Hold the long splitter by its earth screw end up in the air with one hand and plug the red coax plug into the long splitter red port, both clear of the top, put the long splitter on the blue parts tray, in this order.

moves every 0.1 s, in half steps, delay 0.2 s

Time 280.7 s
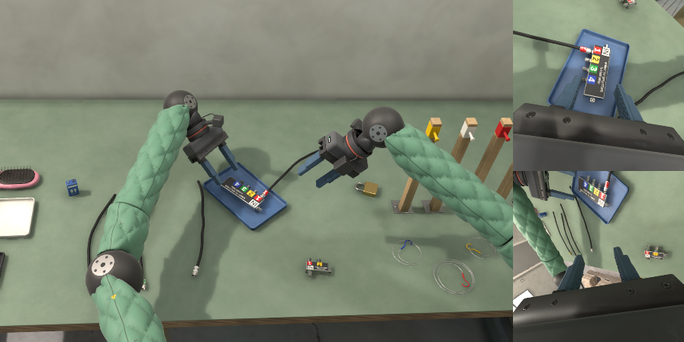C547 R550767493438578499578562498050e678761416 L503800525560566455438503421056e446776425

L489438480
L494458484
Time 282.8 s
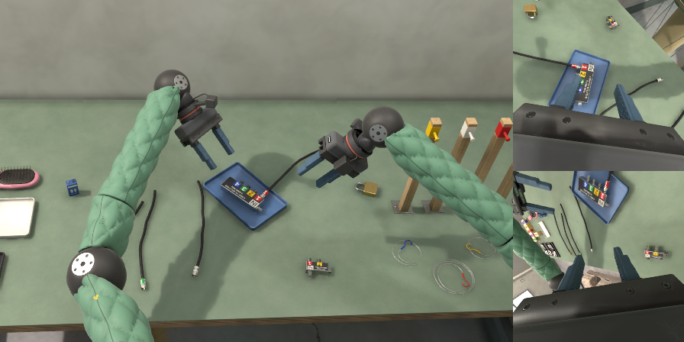C547 R550767493438578499578562498050e678761416 L500786521560566455438503422056e441771422

done
